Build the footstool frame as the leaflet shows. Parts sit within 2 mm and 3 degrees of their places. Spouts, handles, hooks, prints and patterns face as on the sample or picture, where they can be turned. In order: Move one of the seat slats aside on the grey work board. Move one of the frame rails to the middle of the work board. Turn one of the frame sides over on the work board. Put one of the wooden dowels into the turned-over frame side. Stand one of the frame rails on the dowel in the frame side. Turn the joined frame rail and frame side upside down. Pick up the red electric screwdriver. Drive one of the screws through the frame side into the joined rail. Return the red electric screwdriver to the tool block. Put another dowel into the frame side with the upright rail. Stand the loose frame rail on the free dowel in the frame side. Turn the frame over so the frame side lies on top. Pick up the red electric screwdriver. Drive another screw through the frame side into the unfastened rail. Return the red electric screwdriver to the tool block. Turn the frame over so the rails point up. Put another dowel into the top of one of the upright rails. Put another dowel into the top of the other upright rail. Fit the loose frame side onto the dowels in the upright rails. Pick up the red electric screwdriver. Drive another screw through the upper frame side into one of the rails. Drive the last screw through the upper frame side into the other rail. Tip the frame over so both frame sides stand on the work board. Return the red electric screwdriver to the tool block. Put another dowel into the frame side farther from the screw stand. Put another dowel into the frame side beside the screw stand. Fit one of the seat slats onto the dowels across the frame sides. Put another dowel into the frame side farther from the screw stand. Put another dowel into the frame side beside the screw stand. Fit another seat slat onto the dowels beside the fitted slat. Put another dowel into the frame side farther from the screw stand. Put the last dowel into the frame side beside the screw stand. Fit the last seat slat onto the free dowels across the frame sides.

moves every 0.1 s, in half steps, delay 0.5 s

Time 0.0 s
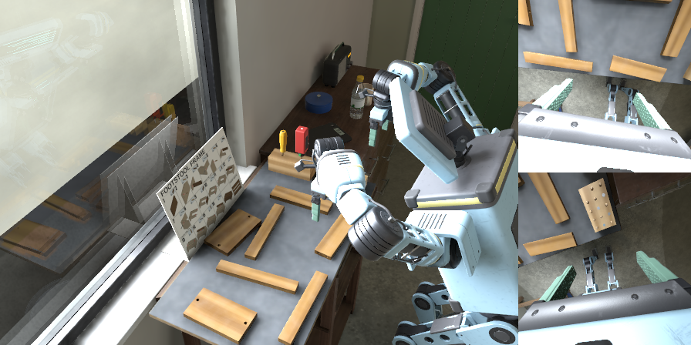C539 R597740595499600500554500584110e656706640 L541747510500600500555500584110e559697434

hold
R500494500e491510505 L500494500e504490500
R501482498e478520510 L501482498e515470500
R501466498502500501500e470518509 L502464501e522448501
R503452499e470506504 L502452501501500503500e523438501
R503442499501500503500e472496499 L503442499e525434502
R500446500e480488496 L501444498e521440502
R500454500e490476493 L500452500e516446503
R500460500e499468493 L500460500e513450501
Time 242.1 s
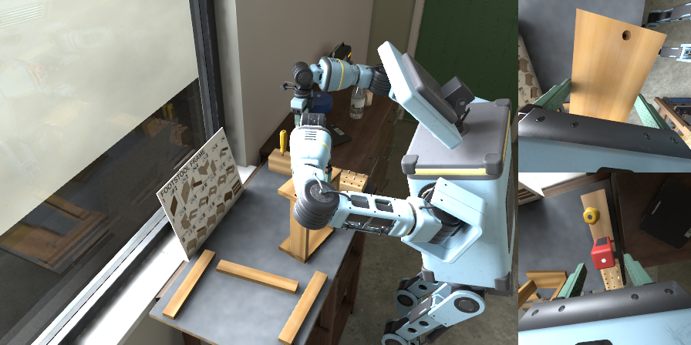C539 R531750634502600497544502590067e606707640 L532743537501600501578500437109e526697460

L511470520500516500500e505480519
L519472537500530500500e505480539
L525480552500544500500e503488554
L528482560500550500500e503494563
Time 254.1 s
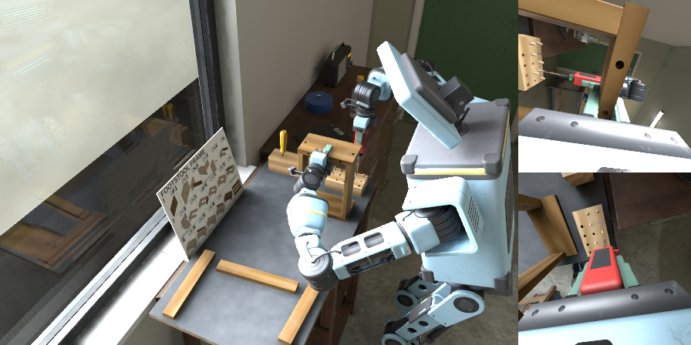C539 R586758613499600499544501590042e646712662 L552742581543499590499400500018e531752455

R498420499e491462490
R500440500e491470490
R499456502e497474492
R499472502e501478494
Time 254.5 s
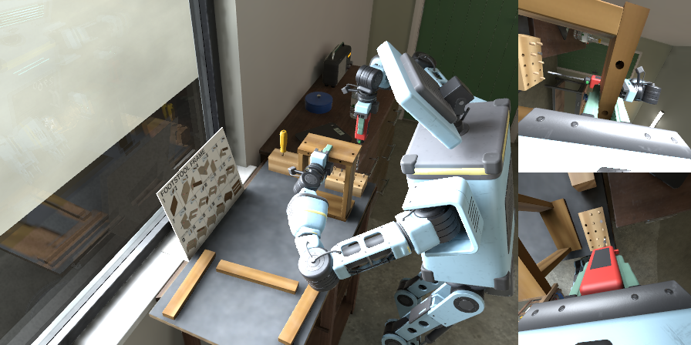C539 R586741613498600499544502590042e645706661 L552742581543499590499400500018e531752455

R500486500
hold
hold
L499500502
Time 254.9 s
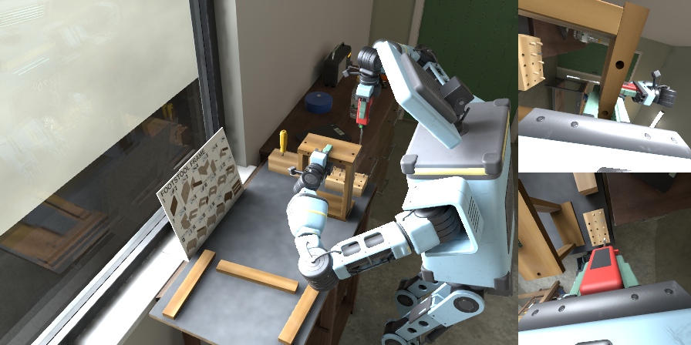C539 R586726613498600499544501590042e644697658 L552742581543499590499400500018e531752455

L495500502 B498500500
L489500506 B494500500
L483500510 B491500500
L481500509 B489500500
L480500511 B488500500
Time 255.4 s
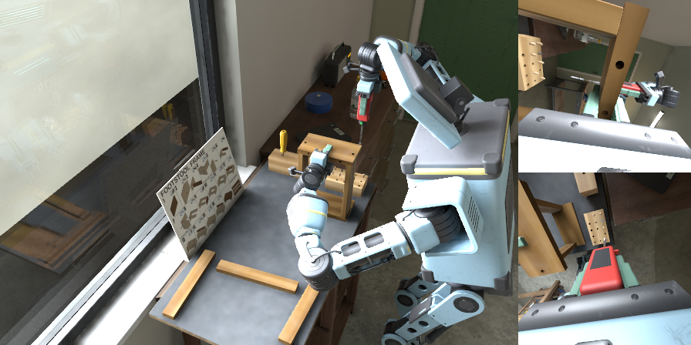C539 R585723613498600499544501590042e644695658 L552742581543499590499400500018e531752455

L481500509 B488500500
L486500507 B491500500
L494500504 B495500500
L497500503
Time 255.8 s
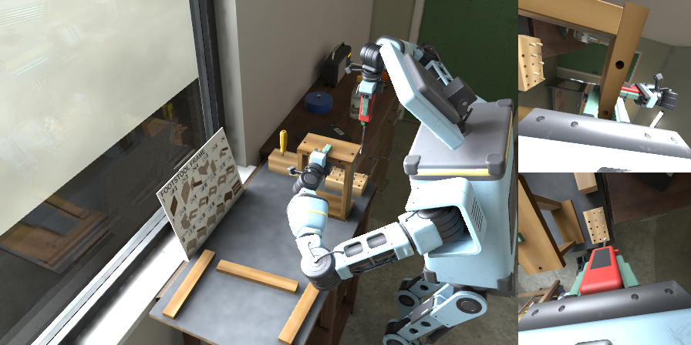C539 R588723612498600499544501590042e646695657 L551742581543499590499400500018e533753456

hold
hold
hold
hold
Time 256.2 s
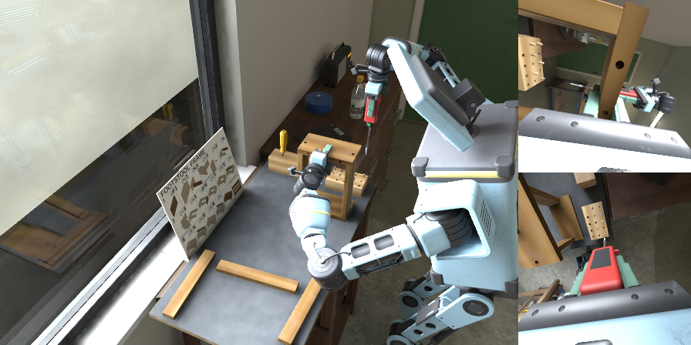C539 R592723610498600499544501590042e650695655 L552742581543499590499400500018e537754456

R500486500 L500500500500500500500
R498470499e501478492
R498452495500502500500e505454485
R494436489500504500500e500440476
R486418477500508500500e486436468
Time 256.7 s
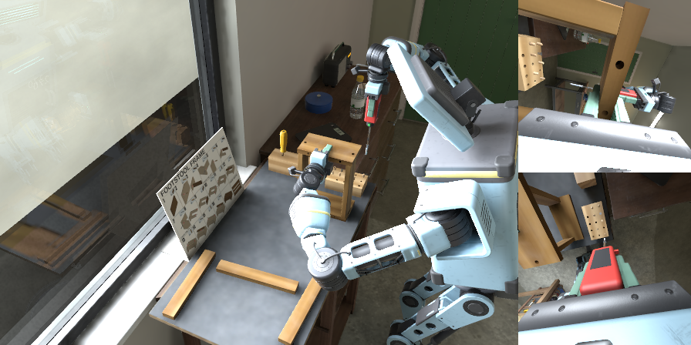C539 R592723610498600499544501590042e651695655 L552742581543499590499400500018e538754456

R480412465500514500500e469440460
R470412448502520501500e456438450
R463426436502524501500e449440443
R457442424500528500500e447444437
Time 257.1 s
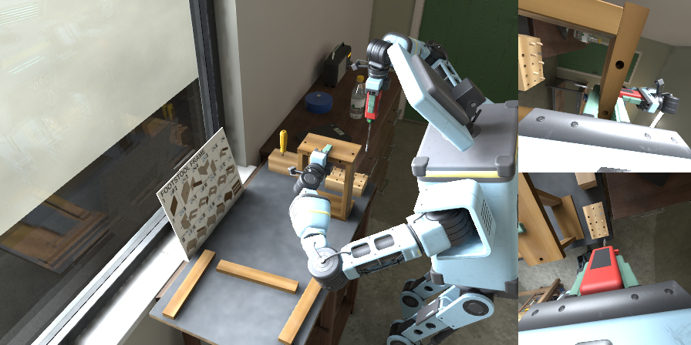C539 R592717609498600499544502590042e651690653 L552742581543499590499400500018e538753456

R455454417500532500500e446450433
R452464414500534500500e447454427
R451474413500532500500e450460424
R456488422500528500500
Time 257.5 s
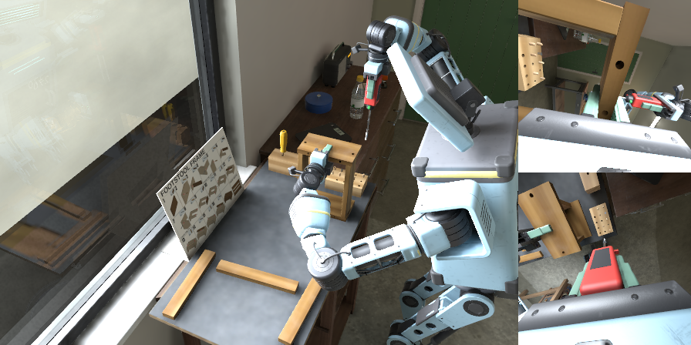C539 R588699602498600499553501585042e645676644 L552742581543499590499400500018e537754456

R465498435499524502500
R477512462499516502500
R492516483500508500500
R499512497
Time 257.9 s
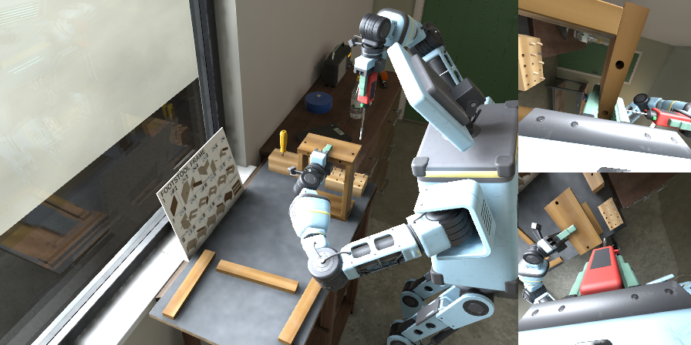C539 R578689584499600500571501570042e633665629 L552742581543499590499400500018e538753456

R500504500
hold
hold
hold
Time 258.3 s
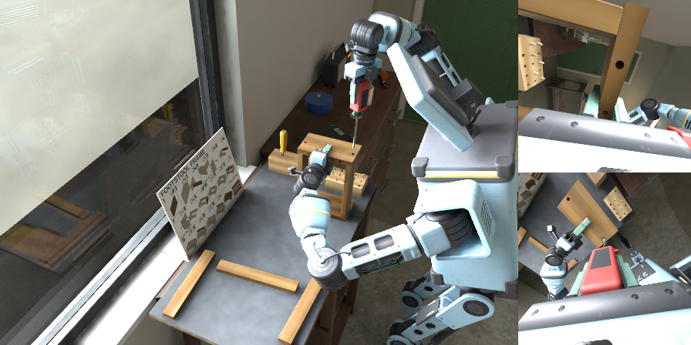C539 R570688570499600500582501557042e626661618 L552742581543499590499400500018e538754456

hold
hold
R501502498
R503508497
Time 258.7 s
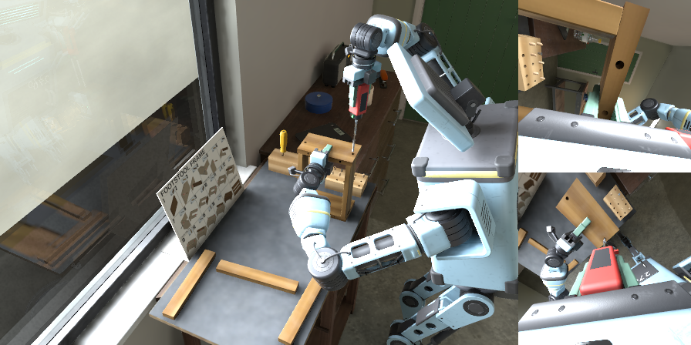C539 R570690570499600500583501556042e625661618 L552742581543499590499400500018e538754456

R503514499
R503518499
R500520500
R500522500
R500524500498500499500
R500524500
R500522500e503504508
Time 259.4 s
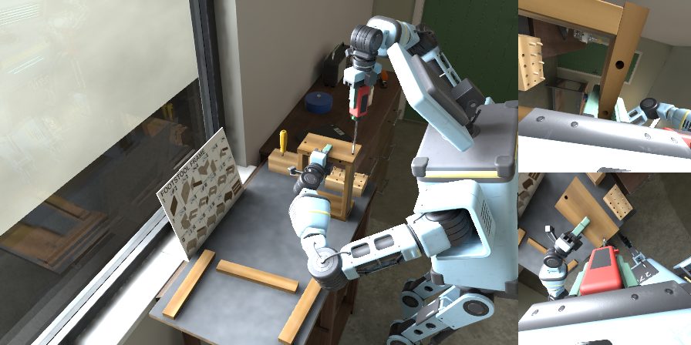C539 R571692570499600500583501556042e625662619 L552742581543499590499400500018e538754456

R500528500
hold
R497530501
R497528501
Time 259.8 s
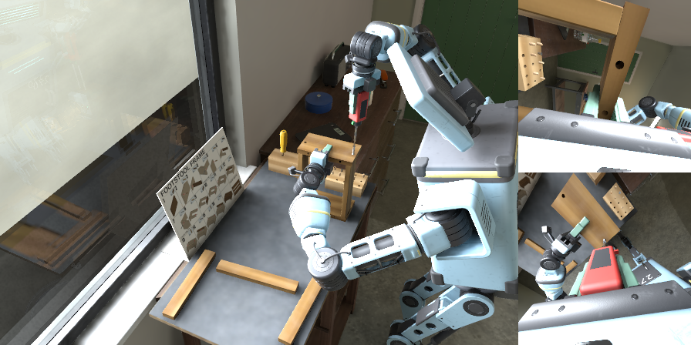C539 R571697569499600500583501556042e625664621 L552742581543499590499400500018e538754456

hold
hold
R498528499
R498530499
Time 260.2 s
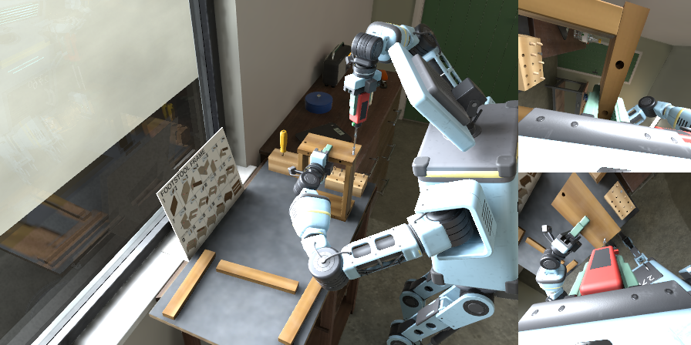C539 R571697569498600499583502556042e625664622 L552742581543499590499400500018e538753456

R498532499
R497534501
R497534501
R497534501
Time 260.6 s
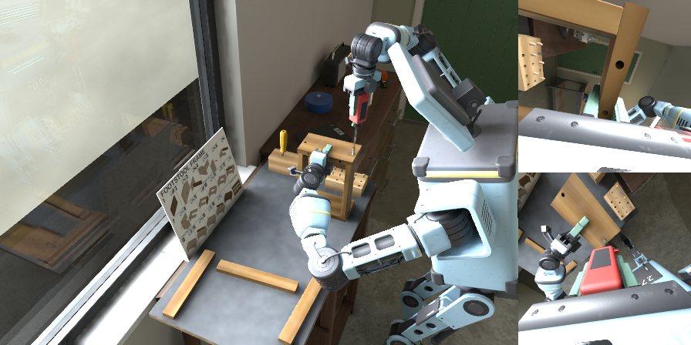C539 R571698570498600499582502556042e625664622 L552742581543499590499400500018e538754456

R496534500
R496534500
R497536501
hold
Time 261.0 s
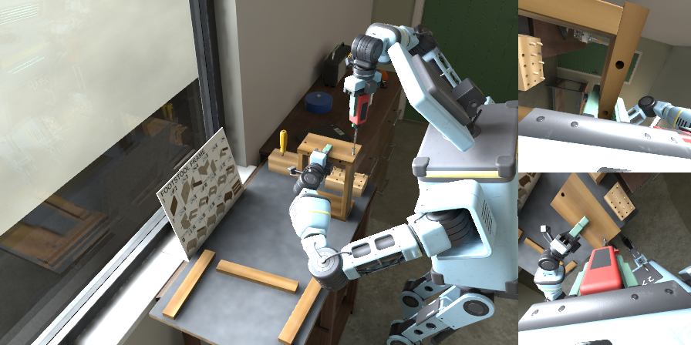C539 R571698569498600500582502557042e625664622 L552742581543499590499400500018e538754456

R497534501
R496534500
R496536498
hold
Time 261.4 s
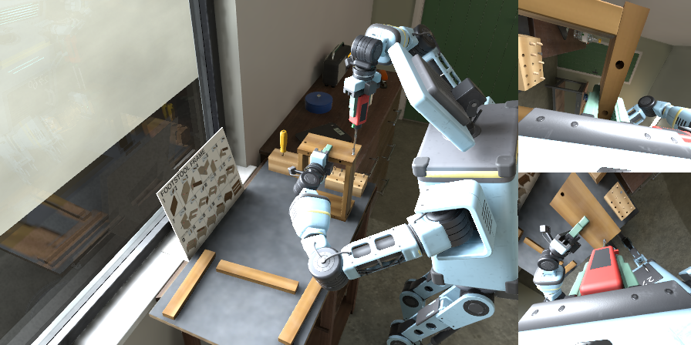C539 R571699570498600500582502557042e625664622 L552742581543499590499400500018e538754456

R497536501
hold
R497536501
R496536500
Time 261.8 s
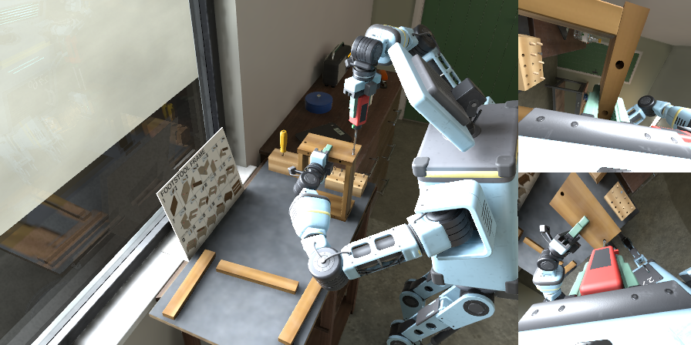C539 R571700570498600500582502557042e625665622 L552742581543499590499400500018e538754456

R496536500
R496536500
R497536501
R497536501
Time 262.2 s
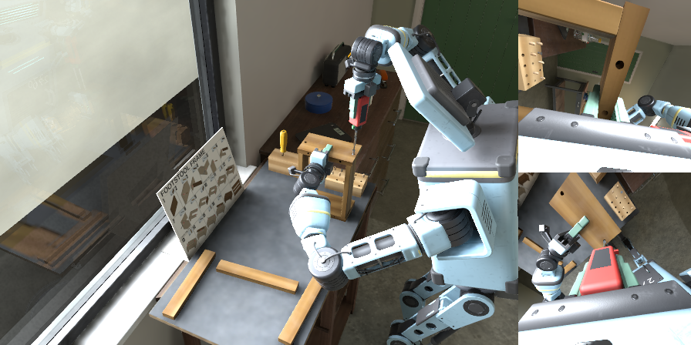C539 R571700569498600500582502558042e625665623 L552742581544499590499400500018e538754456

R496536500
R496536500
R496536500
R496538500
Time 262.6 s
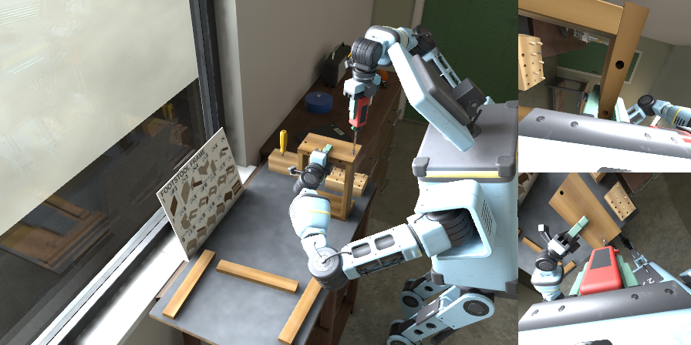C539 R571701569498600500582502558042e625665623 L552742581544499590499400500018e538754456

hold
hold
R496536500
R497538501
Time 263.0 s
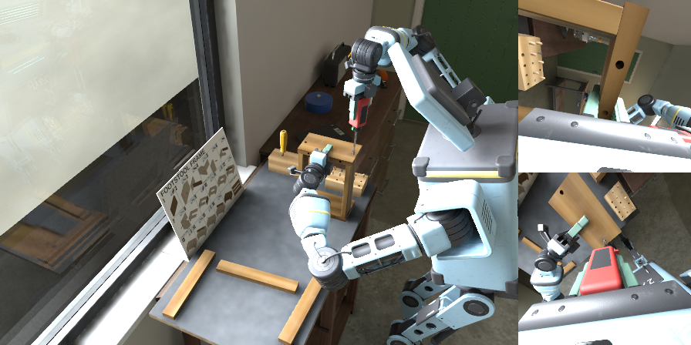C539 R571701569498600500581502558042e625665623 L552742581544499590499400500018e538754457

hold
hold
R496538500
hold
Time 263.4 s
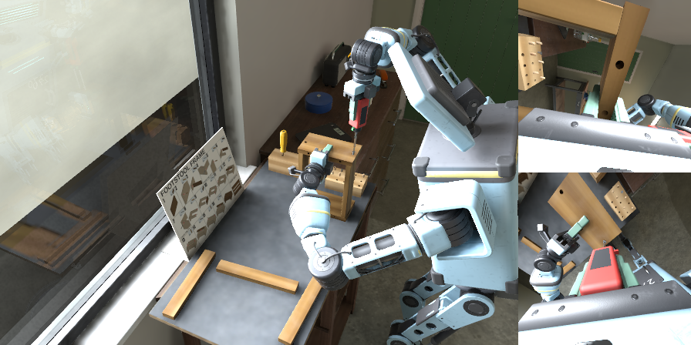C539 R571702569498600500581502558042e625665623 L552742581544499590499400500018e538754457

R496538500
hold
hold
R496538500
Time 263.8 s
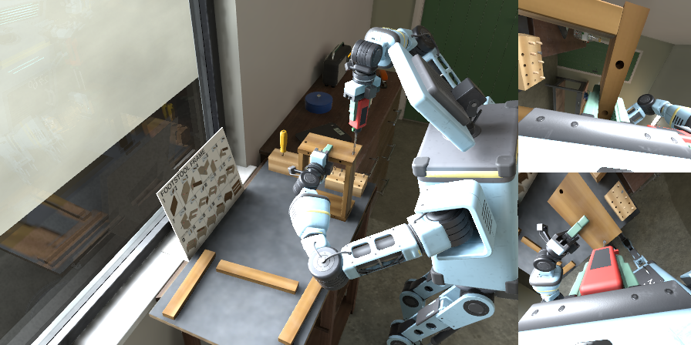C539 R571702569498600500581502558042e625666623 L552742581544499590499400500018e538754457

hold
R496538500
hold
hold
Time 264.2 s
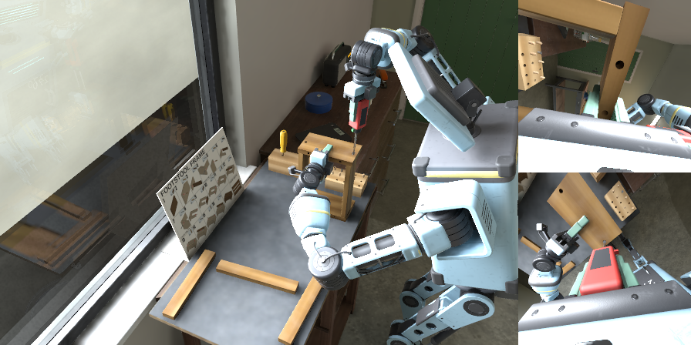C539 R571703569498600500581502559042e624666623 L552742581545499590499400500018e538754457

R496538500
hold
hold
R495538502
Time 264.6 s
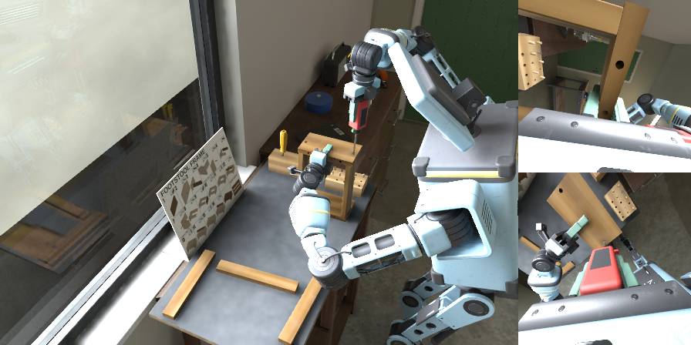C539 R571703569498600500581502559042e624666623 L552742581545499589499400500018e538754457

hold
hold
R496536500
hold
